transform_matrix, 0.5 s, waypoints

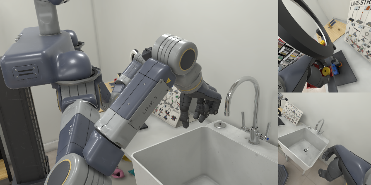R 348 -330 494, -7 16 -99, 91 42 0, 35, tips 15 22 124, 23 71 126, 7 72 126, -10 41 66, -21 39 60. L 414 588 241, -4 -2 -100, 28 -96 1, 28, tips 15 -26 124, 24 -69 125, 6 -68 125, -9 -40 66, -21 -39 59. Base. Camera 61 -929 828, 23 91 -36, 96 -27 -8
right matrix: -0.415 0.907 -0.070 0.348 0.894 0.420 0.158 -0.330 0.173 0.002 -0.985 0.494; gripper: 0.035; thumb: 0.015 0.022 0.124; index: 0.023 0.071 0.126; middle: 0.007 0.072 0.126; ring: -0.010 0.041 0.066; little: -0.021 0.039 0.060
left matrix: 0.958 0.284 -0.040 0.414 0.283 -0.959 -0.021 0.588 -0.044 0.009 -0.999 0.241; gripper: 0.028; thumb: 0.015 -0.026 0.124; index: 0.024 -0.069 0.125; middle: 0.006 -0.068 0.125; ring: -0.009 -0.040 0.066; little: -0.021 -0.039 0.059
base: 0.000 0.000 0.000

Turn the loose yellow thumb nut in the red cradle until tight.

right matrix: -0.415 0.907 -0.071 0.348 0.893 0.421 0.158 -0.330 0.173 0.002 -0.985 0.494; ring: -0.010 0.041 0.065
left matrix: 0.863 0.504 -0.042 0.413 0.503 -0.864 -0.025 0.588 -0.048 0.000 -0.999 0.242; gripper: 0.008; thumb: 0.017 -0.040 0.121; index: 0.023 -0.062 0.124; middle: 0.006 -0.062 0.123; ring: -0.009 -0.040 0.063; little: -0.020 -0.039 0.057
